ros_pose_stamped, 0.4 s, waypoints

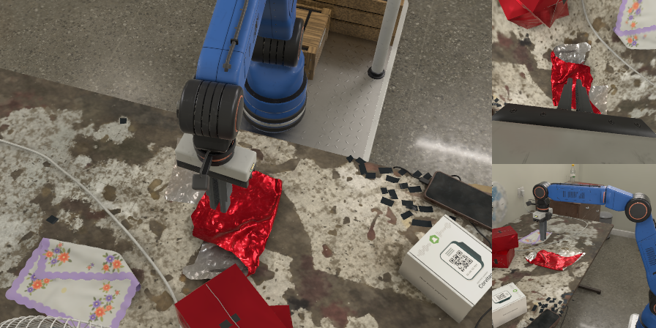R 984 14 883, 1 2 -100, -7 -100 -2, 9. Camera 1545 244 1914, -53 -17 -83, -30 95 0
pose: {position: {x: 0.9844, y: 0.0135, z: 0.8826}, orientation: {x: -0.999, y: 0.033, z: -0.005, w: 0.008}}
gripper: {position: 0.0091}

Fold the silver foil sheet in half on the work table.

pose: {position: {x: 0.9954, y: -0.0125, z: 0.8046}, orientation: {x: -0.999, y: 0.035, z: -0.008, w: 0.008}}
gripper: {position: 0.0002}
